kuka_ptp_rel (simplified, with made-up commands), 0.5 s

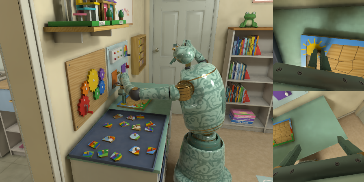R joints 100 96 -23 131 157 -132 88, 391 -397 298, 56 0 -83, 1 -100 0, 110. L joints 101 17 -75 69 119 -123 89, 656 108 33, 1 1 -100, -5 -100 -1, 9. Torso joints 130. Base. Camera -98 1433 686, 41 -85 -34, -90 -43 -1

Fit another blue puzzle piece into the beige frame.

R: PTP_REL {A1 0.04, A2 0.08, A3 0.05, A4 0.01, A5 0.09, A6 0.00, A7 -0.02}
L: PTP_REL {A1 -0.05, A2 0.21, A3 0.01, A4 0.19, A5 0.22, A6 0.02, A7 0.09}
L: GRIP(24.9)
